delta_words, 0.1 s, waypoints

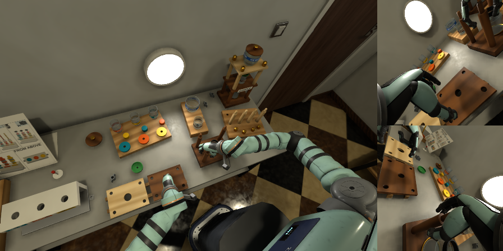R 148 817 308, 0 100 0, -88 0 48, 37, tips 12 14 104, 20 64 105, 6 64 106. L -27 822 157, 0 100 0, 38 0 -93, 43, tips 13 -1 105, 13 -78 106, 5 -37 62. Base. Camera 965, 6 87 49, 100 -7 0

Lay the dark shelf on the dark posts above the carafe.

R up 7 open 2t500497500i500503500m500503499 L down 7 tipaway 0 close 1t500500500i500500500m500500501 B500500500
